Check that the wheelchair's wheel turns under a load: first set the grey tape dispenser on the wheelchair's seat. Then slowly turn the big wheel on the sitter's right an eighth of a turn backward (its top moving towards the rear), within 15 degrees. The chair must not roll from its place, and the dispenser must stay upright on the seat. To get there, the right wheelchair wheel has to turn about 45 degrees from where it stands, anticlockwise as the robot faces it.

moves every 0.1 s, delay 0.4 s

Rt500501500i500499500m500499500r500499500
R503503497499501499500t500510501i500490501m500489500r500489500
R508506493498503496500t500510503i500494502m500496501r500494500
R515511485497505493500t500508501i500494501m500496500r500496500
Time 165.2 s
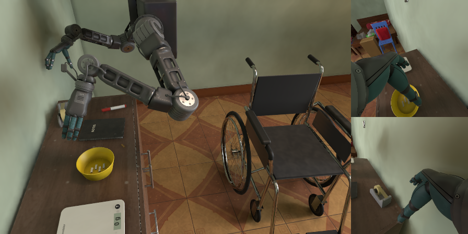C538 R341655557505589455434469431096t515488623i521606624m504606625r487607622e415658650 L402643421459591501490495599096t515512623i521394624m504394625r487393622e503636439

R519515478497507491500t500504501m500499500r500497500
R520518470496509488500t501518501i500489501m500494500
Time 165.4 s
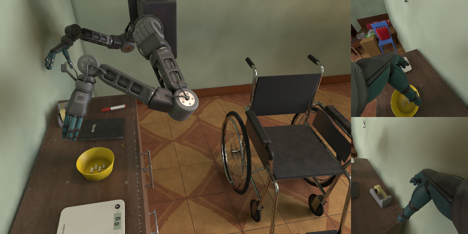C538 R341656556505589455434469432096t515491624i521602625m504604625r487604622e415658650 L402643421459591501490495599096t515512623i521394624m504394625r487393622e503636439

R518520462496510486500t500499499i500499499m500496499
R514521456495510486500t500495498m500497500
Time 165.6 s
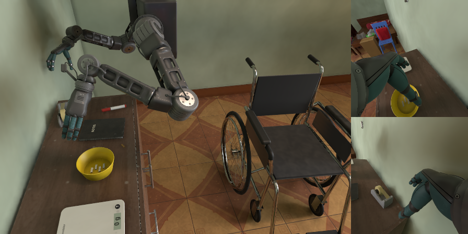C538 R343657555507588453431470434089t515496625i521599626m504600626r487599622e416659649 L402643421459591501490495599096t515512623i521394624m504394625r487393622e503636439

R507521454495510486500t499491498e503508468
R501521457495510486500t500507500i500494500m500496500e493500478
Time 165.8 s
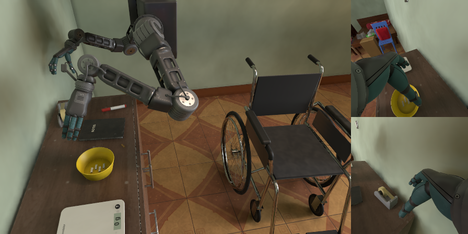C538 R347660550511587451426474438084t515498625i521596626m504599626r488598622e418661647 L402643421459591501490495599096t515512623i521394624m504394625r487393622e503636439

R495520462495510488500t500500499i500501500m500500499e486495487
R491520470495509490500i500501500m500501500e486494490
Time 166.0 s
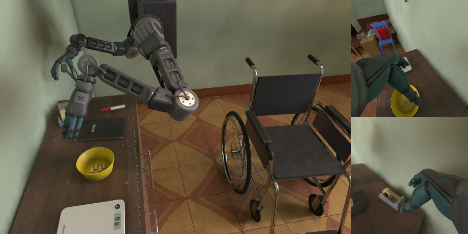C538 R351664541516583447419480445074t515505626i521592626m504595625r488596622e421664641 L402643421459591501490495599096t515512623i521394624m504394625r487393622e503636439

R491519476496508492500t500495499e488494491
R492516481497506494500e490494493
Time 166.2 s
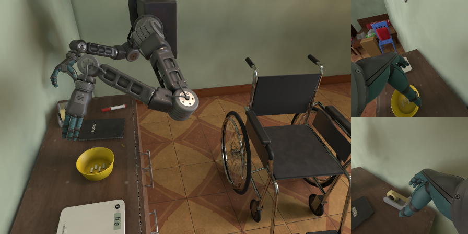C538 R353670529521579442412489453080t515500625i521594625m504595625r488596622e421666633 L402643421459591500490495599096t515512623i521394624m504394625r487393622e503636439

R493512486498505495500e490494496
R495508492499504497500e492496499
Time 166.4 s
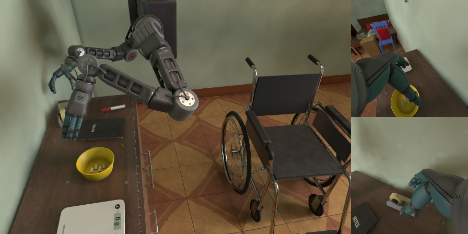C538 R352673524523576439410493458076t515502625i521593626m504594625r488596622e419665631 L402643421459591500490495599096t515512623i521394624m504394625r487393622e503636439

R498503497499502499500
hold
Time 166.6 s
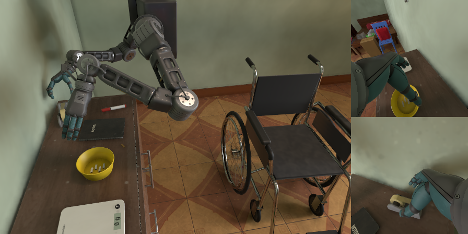C538 R350676519524573436407497463081t515499624i521595625m504596625r488596622e417664629 L402643421459591500490495599096t515512623i521394624m504394625r487393622e503636439

R500500500
hold
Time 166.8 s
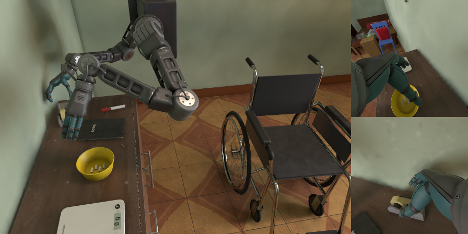C538 R349679516524571434406500466082t515499624i521595625m504596625r488596622e414663628 L402643421459591501490495599096t515512623i521394624m504394625r487393622e503635439

R500505498
R502513494
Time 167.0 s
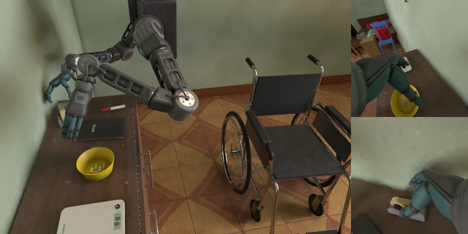C538 R348679516524571433406500467082t515499624i521595625m504596625r488596622e414662628 L402643421459591501490495599096t515512623i521394624m504394625r487393622e503636439

R504521490
R505527486
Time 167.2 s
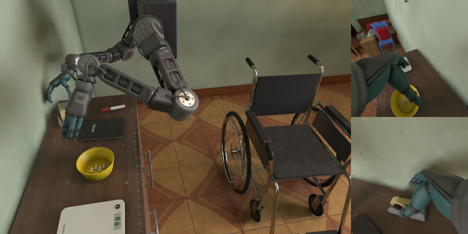C538 R348679516524571433406500467082t515499624i521595625m504596625r488596622e414662628 L402643421459591501490495599096t515512623i521394624m504394625r487393622e503636439

R505529486
R504526488500499500500
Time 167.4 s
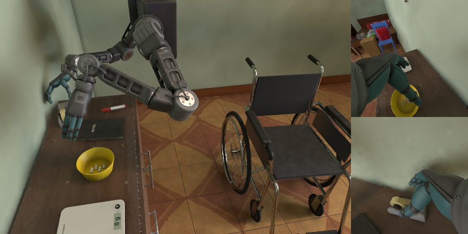C538 R348681515523571433406500467082t515499624i521595625m504596625r488596622e414662628 L402643421459591501490495599096t515512623i521394624m504394625r487393622e503636439

R503521490
R502516492
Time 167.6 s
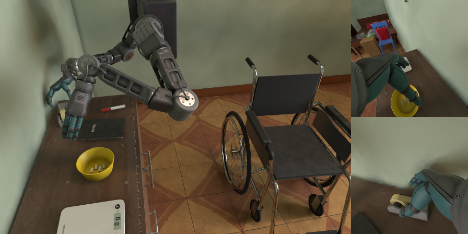C538 R349685513524571433406500467082t515499624i521595625m504596625r488596622e415663627 L402643421459591501490495599096t515512623i521394624m504394625r487393622e503636439

R502510495
hold
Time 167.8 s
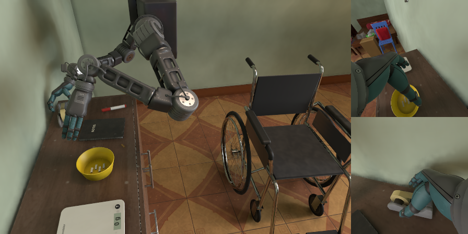C538 R350691510524571433406500466082t515499624i521595625m504596625r488596622e416664624 L402643421459591501490495599096t515512623i521394624m504394625r487393622e503636439

hold
hold
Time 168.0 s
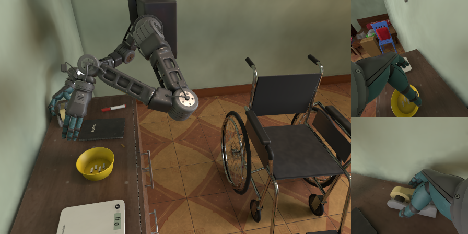C538 R351695508524571433406500465082t515499624i521595625m504596625r488596622e416664622 L402643421459591501490495599096t515512623i521394624m504394625r487393622e503636439

Rt500506500i500495500m500495500r500495500
hold
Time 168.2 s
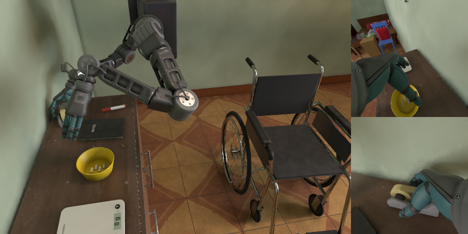C538 R351697507524571433406500465082t515499624i521595625m504596625r488596622e417664621 L402643421459591501490495599096t515512623i521394624m504394625r487393622e503636439

Rt500506500i500495500m500495500
Rt500506500i500495500m500495500r500495500
Rt500506500i500495500m500495500r500495500
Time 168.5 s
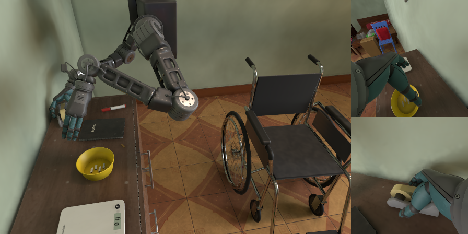C538 R351697507524571434406500466080t515499624i521594625m504595625r488595622e417664621 L402643421459591501490495599096t515512623i521394624m504394625r487393622e503636439

Rt500505500i500495500m500495500r500495500
Rt500505500i500495500m500495500r500495500
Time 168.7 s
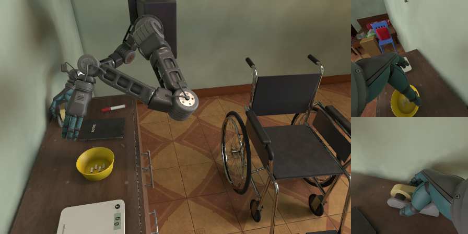C538 R351697507524571434406500466073t515503624i521591625m504591625r488592622e417664621 L402643421459591501490495599096t515512623i521394624m504394625r487393622e503636439

Rt500505500i500495500m500495500r500495500
Ri500495500m500495500r500495500
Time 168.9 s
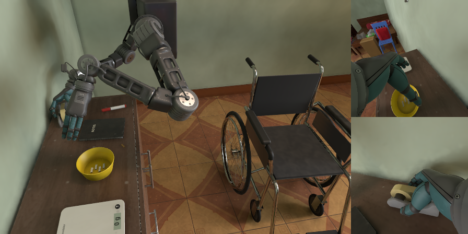C538 R351697507524571434406500466067t515506624i521588625m504589625r488589622e417664621 L402643421459591501490495599096t515512623i521394624m504394625r487393622e503636439

Rt500499500i500495500m500495500r500495500
Rt500500501i500499500m500499500r500494500
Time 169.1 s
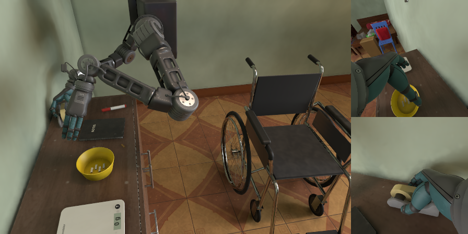C538 R351697507524571434406500466061t515510624i521585625m504586625r488586622e417664621 L402643421459591501490495599096t515512623i521394624m504394625r487393622e503636439

Rt501516499i500493499m500496499
Rt502531494i500486498m500493498r500497499
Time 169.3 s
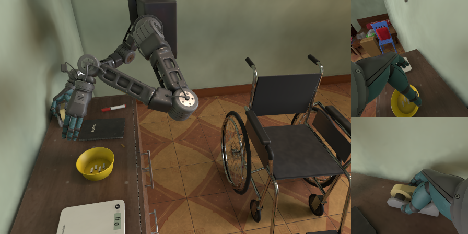C538 R351697507524571434406500466056t515511624i521582625m504583626r488583622e417664621 L402643421459591501490495599096t515512623i521394624m504394625r487393622e503636439

Rt503540489i499480496m500490497r500495499
R500499500t503538490
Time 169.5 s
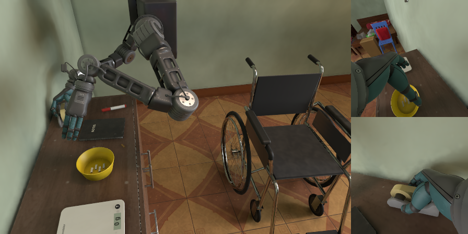C538 R351697507524571433406500466056t515510624i521581626m504581626r488581622e417664621 L402643421459591501490495599096t515512623i521394624m504394625r487393622e503636439

R500491501t503539490i499478496m500487498
R501482502t503538489
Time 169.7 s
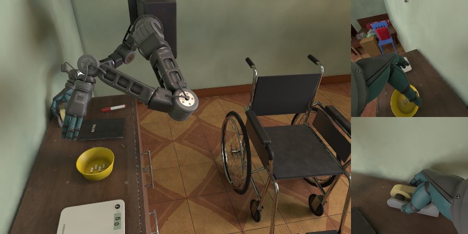C538 R351697507524571434406500465054t515511625i521580625m504581625r488580622e417664621 L402643421459591501490495599096t515512623i521394624m504394625r487393622e503636439

R504469505
R508463509m501488497
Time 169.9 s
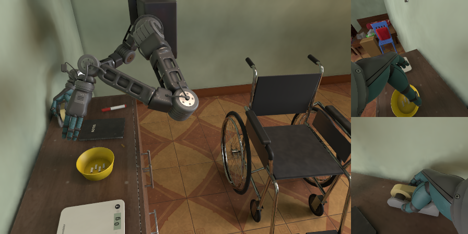C538 R352697507524571434406500465052t515513624i521580625m504581625r487581622e417664621 L402643421459591501490495599096t515512623i521394624m504394625r487393622e503636439

R513457517500501500500e498498522
R519457523e500498528
